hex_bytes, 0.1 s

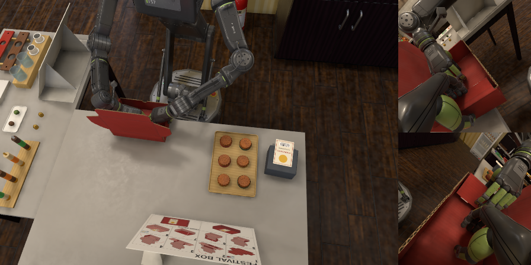R -338 1213 651, 0 100 0, 99 0 -13, 39, tips 15 20 124, 21 74 125, 3 75 125, -12 76 122, -27 78 109. L -212 1183 632, -3 100 0, 99 3 -15, 46, tips 16 -18 124, 21 -78 125, 4 -79 124, -13 -81 122, -27 -82 109. Base. Camera 2011, -3 90 43, 100 4 0

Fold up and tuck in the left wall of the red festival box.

8008008008008008008217F77F37F48028127F88008008008008008008008008007FD80B8387E77EF809C628037C37F08018377F28018407FD80083C80080182F801800800800
